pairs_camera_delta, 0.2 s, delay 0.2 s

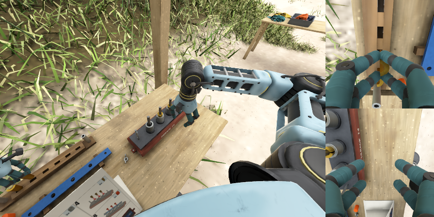R 87 41 521, 0 64 77, 72 53 -44, 44, tips 19 -30 131, 19 31 131, -19 31 131, -19 -30 131. L -607 283 507, 0 64 77, 73 52 -43, 0, tips 19 7 131, 19 -6 132, -19 -4 131, -19 8 131. Base. Camera 678, 0 -64 -77

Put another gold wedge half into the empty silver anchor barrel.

R: position x=+0 y=+0 z=+0 rotation rx=+0.0 ry=-0.1 rz=+0.1 grip=-1 thumb thumb_x=+0 thumb_y=+0 thumb_z=+0 index index_x=+0 index_y=+0 index_z=+0 middle middle_x=+0 middle_y=+1 middle_z=+0 ring ring_x=+0 ring_y=+0 ring_z=+0 | L: position x=+102 y=-60 z=+0 rotation rx=+0.0 ry=-10.5 rz=-12.4 grip=+1 thumb thumb_x=+0 thumb_y=-5 thumb_z=-2 index index_x=+0 index_y=+8 index_z=-4 middle middle_x=+0 middle_y=+8 middle_z=-4 ring ring_x=+0 ring_y=-7 ring_z=-3 | base forward=+0 left=+0 turn_left=+0.0
